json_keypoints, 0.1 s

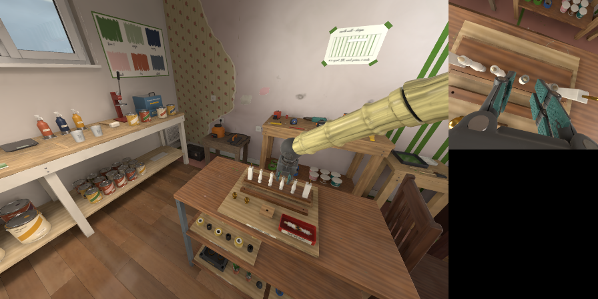R 810 -66 920, 40 -4 -92, -15 -99 -3, 40. Camera 137 28 1408, 83 28 -47, 32 -95 0
{"arm": {"points": [762.2, -61.8, 1029.4, 815.0, -36.2, 920.5, 805.9, -95.8, 918.8]}}

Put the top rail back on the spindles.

{"arm": {"points": [757.1, -57.3, 1051.0, 809.2, -33.4, 941.3, 789.4, -90.0, 936.1]}}
